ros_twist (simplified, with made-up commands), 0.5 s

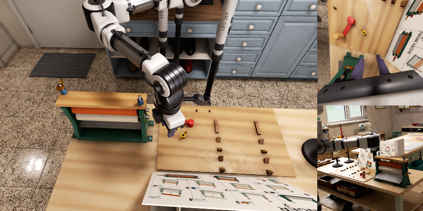R 723 104 145, 0 -1 -100, 69 72 0, 36. Base. Camera 1031 214 707, -55 -25 -80, -38 92 -2

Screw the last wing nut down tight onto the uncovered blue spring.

twist: {linear: {x: -0.105, y: 0.071, z: -0.136}, angular: {x: 0.00, y: 0.00, z: 0.77}}
gripper: {position: 0.036}
cmd_vel: {linear: {x: 0.000, y: 0.000}, angular: {z: 0.000}}
